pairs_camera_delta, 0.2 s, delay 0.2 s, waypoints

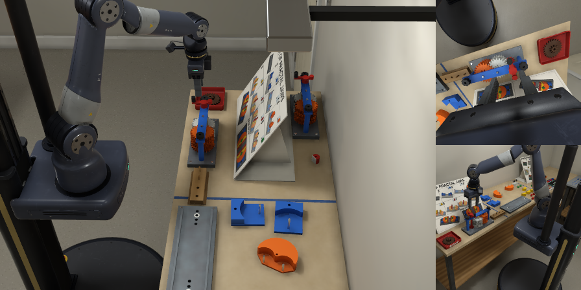R -61 -185 1750, 4 74 67, 5 -67 74, 47. Base. Camera 2022, -2 -75 -67

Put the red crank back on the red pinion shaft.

position x=-35 y=-24 z=-59 rotation rx=+0.0 ry=+0.1 rz=-0.1 grip=+23 | base forward=+0 left=+0 turn_left=+0.0
